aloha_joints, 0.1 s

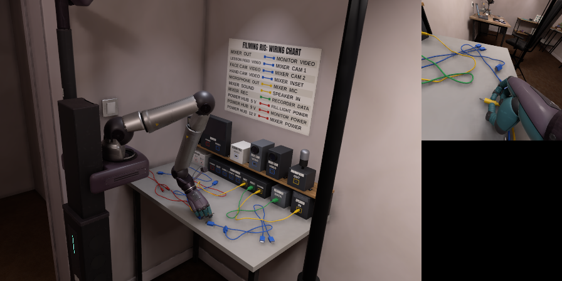R joints 33 71 14 122 51 -61 38, 369 -216 2, 39 -12 -91, -30 -95 0, 0, tips 17 37 106, 18 57 108, 7 45 63, -10 42 56, -20 38 54. Torso joints 789. Base. Camera -594 -1186 858, 66 67 -34, 72 -69 5
[0.583, 1.238, 0.242, 2.127, 0.887, -1.063, 0.665, 0.00, 0.017, 0.037, 0.106, 0.018, 0.057, 0.108, 0.007, 0.045, 0.063, -0.010, 0.042, 0.056, -0.020, 0.038, 0.054, 0.789, 0.000, 0.000, 0.000]

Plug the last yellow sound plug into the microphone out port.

[0.595, 1.102, 0.259, 2.188, 0.946, -1.017, 0.601, 0.00, 0.021, 0.062, 0.086, 0.025, 0.030, 0.086, 0.007, 0.045, 0.063, -0.010, 0.042, 0.056, -0.020, 0.038, 0.055, 0.789, 0.000, 0.000, 0.000]
